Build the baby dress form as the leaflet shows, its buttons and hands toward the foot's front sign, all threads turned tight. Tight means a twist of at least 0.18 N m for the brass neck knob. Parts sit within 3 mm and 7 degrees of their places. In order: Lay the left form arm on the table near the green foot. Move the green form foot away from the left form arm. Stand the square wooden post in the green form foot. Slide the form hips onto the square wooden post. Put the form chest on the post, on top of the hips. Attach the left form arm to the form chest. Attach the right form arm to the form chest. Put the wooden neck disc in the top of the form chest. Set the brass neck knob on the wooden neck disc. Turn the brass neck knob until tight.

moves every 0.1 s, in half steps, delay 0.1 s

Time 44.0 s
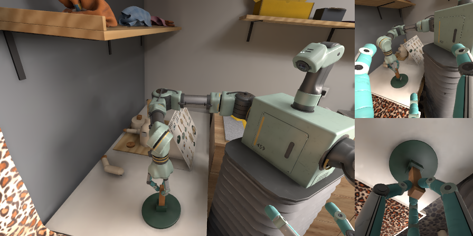C528 R494650373505600500600495503018t500488645i517508645m482509646e489582443 L561582296479507598590463522142t500582647i571459647m429459647e633614249

R499464502t500498500i502501500m498501500e498470499
R499448502t500497500i502502500m498501500e498462499
R496446509501500498500t500496500i503502500m497502500e500468504
R486450535503496497500t500484501i510507500m490507500
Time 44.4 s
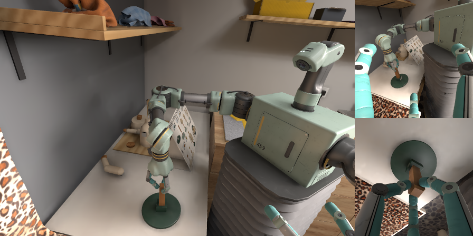C528 R494645373505600500600495503023t500485645i519509646m480510646e489578443 L561582296479507598590462522142t500582647i571459647m429459647e633613249

R470460568509490495500t500477501i516510500m484510500
R457468601511482494500i513508501m488508500
R449472620512476492500t500489500m494504500
R445474631513472490500i503502500
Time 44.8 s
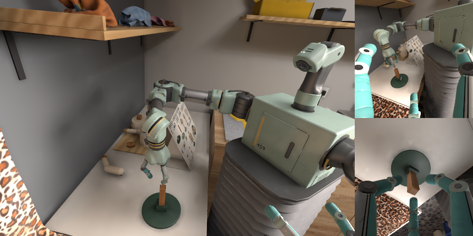C528 R490638382508600504599492507057t500464646i532518646m467518646e490572450 L561582296479507598590463522142t500582647i571459647m429459647e633613249

R444474633513470490500i501501500
R442474632511470489500
R441474629509468489500
R441476629509466489500
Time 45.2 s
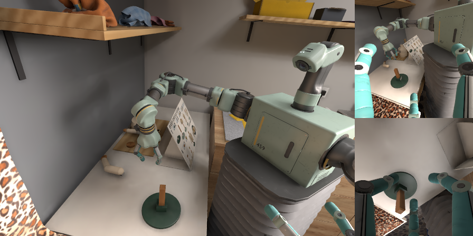C528 R480634405512598512596485523063t500461646i535519646m466520646e495567464 L561582296479507598590463522142t500582647i571459647m429459647e633613249

R441476629509462489500
R441476629506462490500
R441474629506460491500
R443474630504460491500
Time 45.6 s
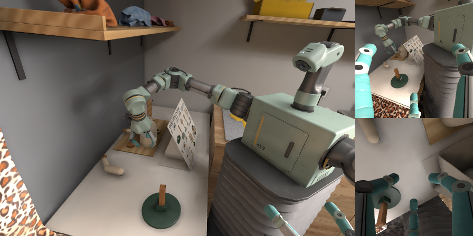C528 R470630427516597520588477542063t500460646i535519647m466520646e500563473 L560582296479507598590463522142t500582647i571459647m429459647e633613249

R443476630503460493500
R443478630502460494500
R444478633501460496500
R446480634501458498500
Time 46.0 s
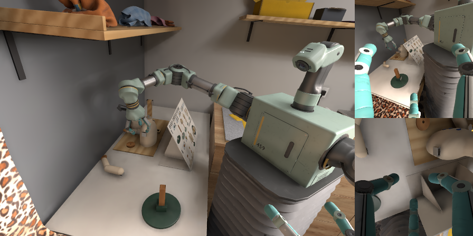C528 R459626450516596524575473560063t500460646i535519647m466520646e505560480 L560582296479507598590463522142t500582647i571459647m429459647e633614249

R448484634501458498500e514514523
R452490634499460502500e517526528
R458498636499460504500e517526528
R465506639498462506500
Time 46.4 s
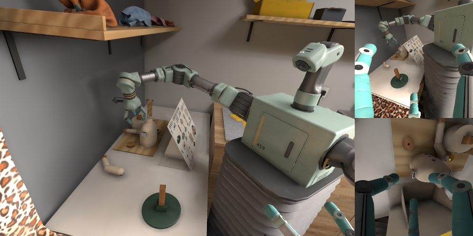C528 R450624473511596527558472577063t500460646i535519647m466520646e508562485 L560582296479507598590463522142t500582647i571459647m429459647e633614249

R472514640499462508500
R481526639499464513500
R490536638498466514500
R502548634500468517500
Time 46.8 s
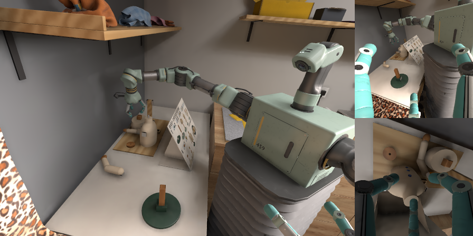C528 R444627497501596527541475588063t500460646i535519647m466520646e513566491 L560582296479507598590463522142t500582647i571459647m429459647e633614249

R511554632501470520500
R520560627502472522500
R524560622501476524500
R525554609501482524500
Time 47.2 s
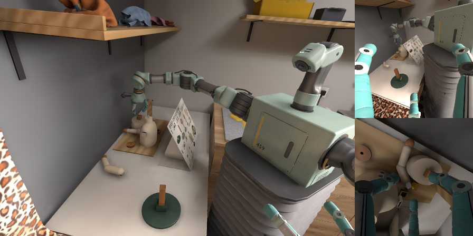C528 R444636520486596525526479594063t500460646i535519647m466520646e522573500 L560582296479507598590463522142t500582647i571459647m429459647e632614249

R522544591503488520500
R514526557503494514500
hold
hold
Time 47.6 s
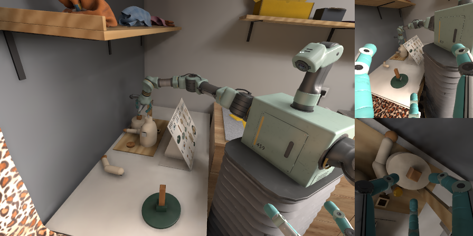C528 R447645537472593524520481596063t500460646i535519647m466520646e530578506 L560582296479507598590463522142t500582647i571459647m429459647e632614249

R503496499
hold
hold
hold
hold
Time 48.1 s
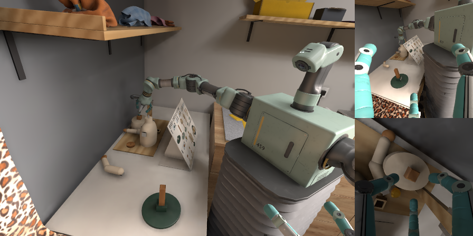C528 R447645538471593524520481596063t500460646i535519647m466520646e531578506 L560582296479507598590463522142t500582647i571459647m429459647e632614249

R503494497
hold
hold
R505496498
hold
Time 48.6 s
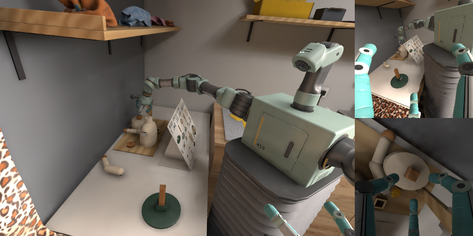C528 R447645538471593524520481596063t500460646i535519647m466520646e531578506 L560582296479507598590463522142t500582647i571459647m429459647e632614249

hold
R496518505t500504500i496498500m504498500
R490540509498500499500
R486556514t500504500i496498500m504498500
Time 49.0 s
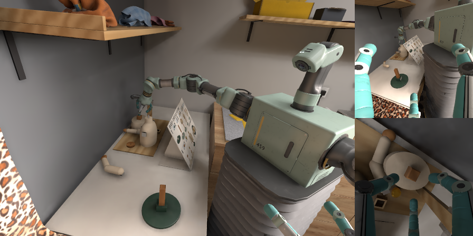C528 R447646538471593524520481596062t500461646i534519647m466519646e531578506 L560582296479507598590463522142t500582647i571459647m429459647e632614249

R483556515t500506499i492495498m508496498
R486548514t500501500i499500500m501499500
R489536511501500503500t500507499i491495498m509495498
R496520505t500498501i502502501m498501501
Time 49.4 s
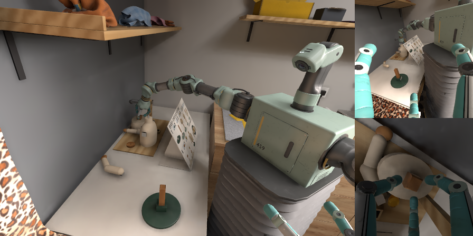C528 R444656540472593524520481596048t500467646i527516646m473516645e522579500 L560582296479507598590462522142t500582647i571459647m429459647e632614249

Rt500498501m497502501
hold
Rt500496501
hold
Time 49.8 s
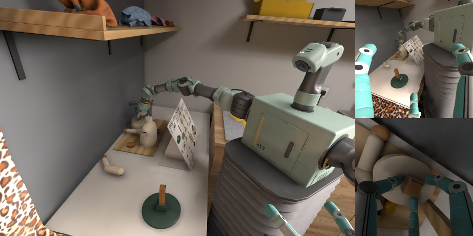C528 R443659541471593524520482596050t500468646i529517646m472517646e520581498 L561582296479507598590463522142t500582647i571459647m429459647e632614249

Rt500503500i497498500m503498500
Rt500504500i496497500
hold
Rt500504500i496497500m503498500
Rt500504500i496498500m503498500
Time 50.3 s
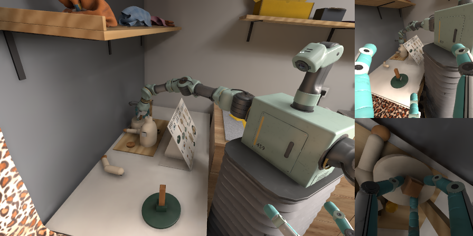C528 R443659541471593524520482596043t500471646i526515647m474515646e520581498 L560582296479507598590462522142t500582647i571459647m429459647e632614249

Rt500504500i496498500m503498500
Rt500504500i496498500m503498500
Rt500498501i501500500m503498501
Rt500501500i498499499m501500500
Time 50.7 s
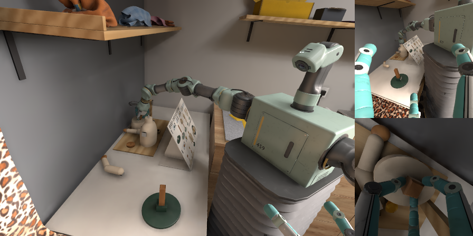C528 R443659541471593524520481596037t500474647i523513647m477513647e520581498 L560582296479507598590463522142t500582647i571459647m429459647e632614249

Rt500506498i491495496m507496497
Rt500512495i484491493m513492493
Ri485492494m512493494
R503494499i487493494
R503480499
R503466499t500509497m512493495
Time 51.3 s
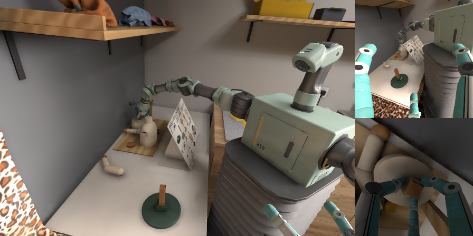C528 R443659541471593524520481596033t500476646i521512646m478512646e520581498 L560582296479507598590463522142t500582647i571459647m429459647e632614249

R503456499i488494495
R502450494500500500500
R497436480499500497500t500510496i487494495m514493494
R492420460t500511495i486493494m516492493
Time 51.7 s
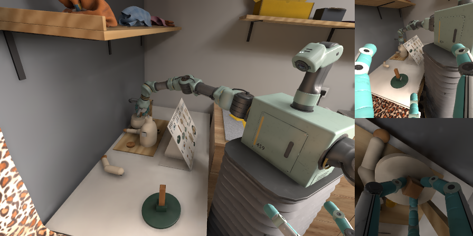C528 R443652541471593524520481596032t500476646i520511645m478512646e522579500 L560582296479507598590463522142t500582647i571459647m429459647e632614249

R485404436499500497500t500513495i484492493m518491492
R480394416500500496500t500513494i483492492m519490491
R478392400
R478396390
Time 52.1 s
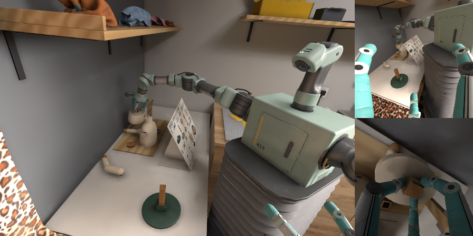C528 R440637530474594523520482596031t500477646i520511645m478512646e524575502 L560582296479507598590463522142t500582647i571459647m429459647e632614249

R483406381501500498500
R488416374499500497500
R495426369
R503436363499498497500
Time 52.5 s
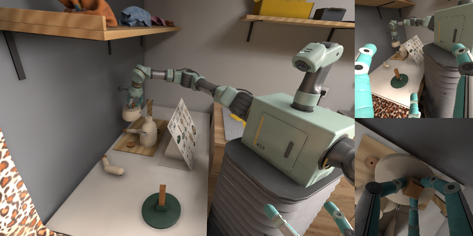C528 R436622509475594523520482596031t500477645i520511645m478512646e522571500 L560582296479507598590462522142t500582647i571459647m429459647e632614249

R513446361
R523456358499496497500
R533464358498496499500
R542472358498494499500
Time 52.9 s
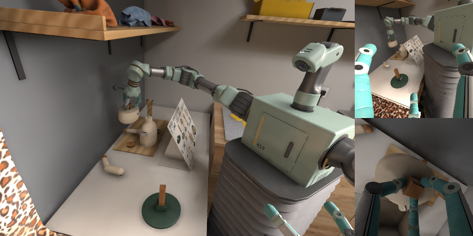C528 R438613485475594523518482597031t500477645i520511645m478512646e519567497 L560582296479507598590463522142t500582647i571459647m429459647e632614249

R551478359498494499500
R556484361498494499500
R564490364498494499500
R567494365498492499500
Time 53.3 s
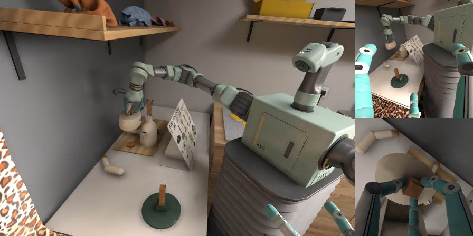C528 R446610461475594521515482597031t500477645i520511645m478512646e516564493 L560582296479507598590463522142t500582647i571459647m429459647e632614249

R572496369496492499500e470474462
R576498371496492499500
R579500374496494499500
R581504373498494499500
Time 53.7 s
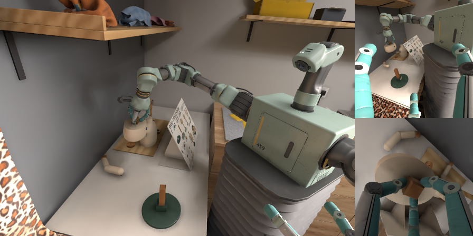C528 R458610438474595519510483598031t500477645i520511645m478512646e512560488 L560582296479507598590463522142t500582647i571459647m429459647e632614249

R582506376498492499500i483493493m519490490
R582508376498492499500
R582508376497492497500
R582510376497494497500
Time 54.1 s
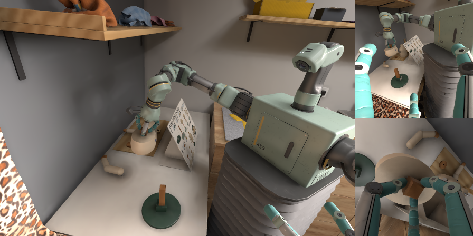C528 R472612416473595517506484599031t500477645i520512646m478512646e504556477 L560582296479507598590463522142t500582647i571459647m429459647e633614249

R581514375497494497500
R579518374
R574522375498494499500
R571524378497494497500
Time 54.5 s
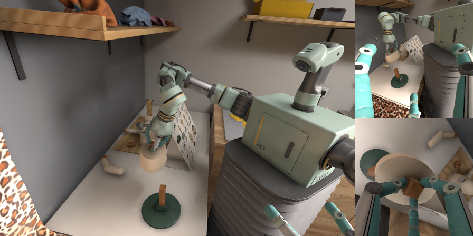C528 R485615394474595516503485599031t500478645i520512646m478512646e495554458 L560582296479507598590463522142t500582647i571459647m429459647e633614249

R561526391
R547526409
R530520443498498499500
hold
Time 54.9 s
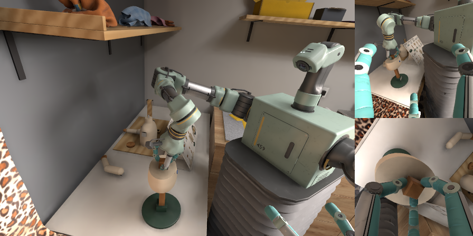C528 R496620375475596514500485599031t500478645i520512646m478512646e490556436 L561582296479507598590463522142t500582647i571459647m429459647e633614249

hold
R502498505498500499500
hold
R501498503
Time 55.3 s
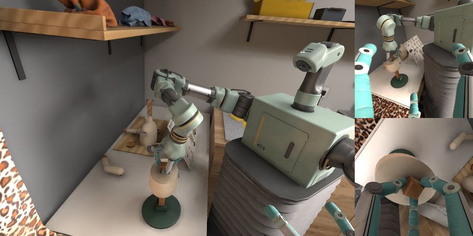C528 R496621374475596513499486599031t500478645i520512646m478512646e489557432 L561582296479507598590463522142t500582647i571459647m429459647e633614249

R500504500502496501500
R498512499506492502500
R498518499506490502500
R500518500506492502500
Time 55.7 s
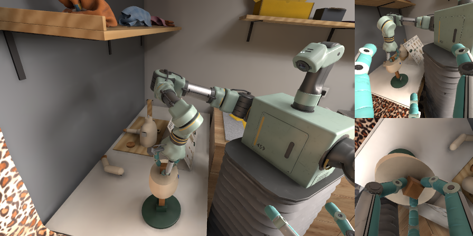C528 R496622373474595514497484599031t500478645i520512646m478512646e489557431 L561582296479507598590463522142t500582647i571459647m429459647e633614249

R502520501
R501522503
R501526503
R501532503
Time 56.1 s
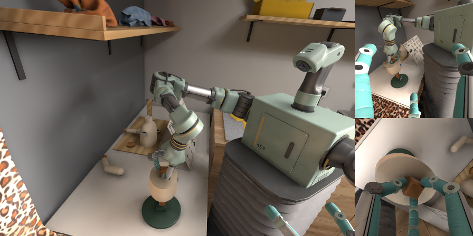C528 R496626373473595516494482598031t500478645i520512646m478512646e489559429 L561582296479507598590463522142t500582647i571459647m429459647e633614249

R501532503t499512495i483493493m520490490
R501528503
R501516503
hold
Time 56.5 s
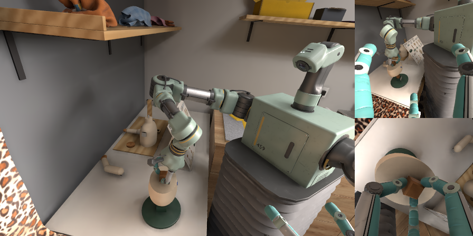C528 R496632373473595516494482598031t500478645i520512646m478512646e488563429 L561582296479507598590463522142t500582647i571459647m429459647e633614249

hold
Rt499509497i487495495m516492493
R502494501t500503499i495498499m506497498
R506480500t500499500i501500500m499500500
R510464497t500498500i502501500m498501500
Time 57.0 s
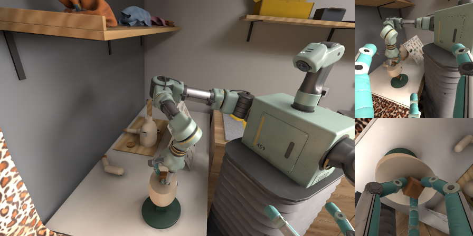C528 R496632373473595516494482598033t500477646i521512646m477513646e488563429 L561582296479507598590463522142t500582647i571459647m429459647e633614249

R515452495t500497500i503502500m498502500
R514448497t500496500i503502500m497502500
R505450515498500499500t500487500i511507500m490506500
R488454540498500495500t500485500i513507500m489506500
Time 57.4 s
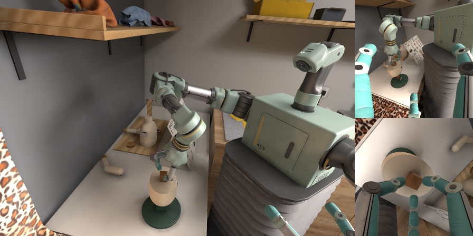C528 R498625372473595515494482598040t500473646i524514646m474515646e489559428 L561582296479507598590463522142t500582647i571459647m429459647e633614249

R468458573496500490500t500488501m491505500
R455462601495500485500i506503500
R448464619495500481500
R448468628496502477500t500499500i501501500
